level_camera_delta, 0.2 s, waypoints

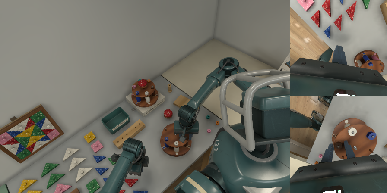R 86 986 534, 0 100 1, -100 0 10, 34. L -132 929 358, -1 100 -1, 20 1 98, 0. Base. Camera 1089, -9 77 64, 99 12 0

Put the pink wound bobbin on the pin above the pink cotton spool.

R500500500500501500501 L500500501500500500501 B500500500
